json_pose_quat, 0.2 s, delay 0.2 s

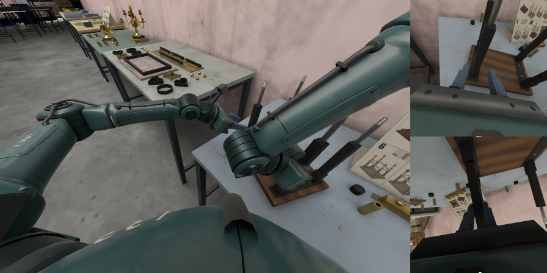R 338 -184 185, 37 -76 -54, 90 44 0, 19. L 517 -44 148, 38 -78 -50, -90 -44 1, 42. Base. Head 10 46. Camera 109 14 484, 68 12 -72, 17 -98 0
{"right": {"position": [0.338, -0.184, 0.185], "rotation": [0.407, 0.467, 0.743, -0.254], "gripper": 0.019}, "left": {"position": [0.517, -0.044, 0.148], "rotation": [0.268, 0.735, -0.457, 0.423], "gripper": 0.042}, "base": [0.000, 0.000, 0.000], "head": [0.175, 0.802]}

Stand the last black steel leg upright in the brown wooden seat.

{"right": {"position": [0.338, -0.184, 0.163], "gripper": 0.000}, "left": {"position": [0.517, -0.044, 0.149]}}
